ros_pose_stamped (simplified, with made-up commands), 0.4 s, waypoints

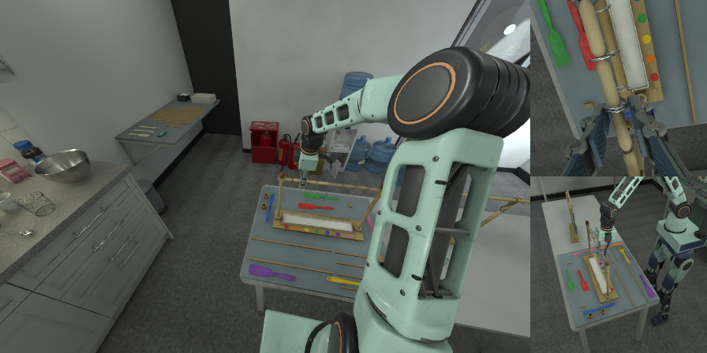R 568 87 1074, 16 0 -99, -99 -1 -16, 26. Base. Camera 2 150 1597, 73 13 -67, 17 -98 0
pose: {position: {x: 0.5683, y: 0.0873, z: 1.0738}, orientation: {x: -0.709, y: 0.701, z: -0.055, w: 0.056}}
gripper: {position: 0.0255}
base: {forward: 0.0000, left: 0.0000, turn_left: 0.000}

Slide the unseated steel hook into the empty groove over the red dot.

pose: {position: {x: 0.5682, y: 0.0872, z: 1.0740}, orientation: {x: -0.709, y: 0.701, z: -0.055, w: 0.056}}
gripper: {position: 0.0252}
